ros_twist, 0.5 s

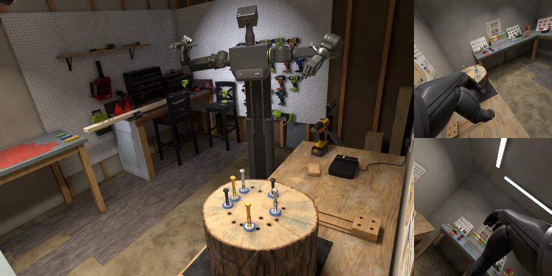R 422 -367 1464, 64 2 -76, 76 -1 64, 81, tips 14 -26 95, 18 78 96, 4 87 99, -11 80 95, -24 69 83. L 508 389 1307, -9 -42 -90, -96 27 -3, 21, tips 12 -16 104, 12 -63 105, 5 -37 62, -9 -34 55, -18 -33 50. Base. Camera 1845 493 1566, -82 -42 -38, -41 90 -12

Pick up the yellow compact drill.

right_twist: {linear: {x: 0.146, y: 0.158, z: -0.110}, angular: {x: 0.97, y: 0.08, z: 0.40}}
right_gripper: {position: 0.081}
right_thumb: {thumb_x: 0.000, thumb_y: 0.000, thumb_z: 0.000}
right_index: {index_x: -0.001, index_y: 0.013, index_z: 0.003}
right_middle: {middle_x: 0.000, middle_y: 0.011, middle_z: 0.003}
right_ring: {ring_x: 0.000, ring_y: 0.012, ring_z: 0.002}
right_little: {little_x: -0.001, little_y: 0.011, little_z: 0.004}
left_twist: {linear: {x: 0.000, y: 0.000, z: 0.000}, angular: {x: 0.00, y: 0.00, z: 0.00}}
left_gripper: {position: 0.021}
left_thumb: {thumb_x: 0.000, thumb_y: 0.000, thumb_z: 0.000}
left_index: {index_x: 0.000, index_y: 0.000, index_z: 0.000}
left_middle: {middle_x: 0.000, middle_y: 0.000, middle_z: 0.000}
left_ring: {ring_x: 0.000, ring_y: 0.000, ring_z: 0.000}
left_little: {little_x: 0.000, little_y: 0.000, little_z: 0.000}
cmd_vel: {linear: {x: 0.000, y: 0.000}, angular: {z: 0.000}}
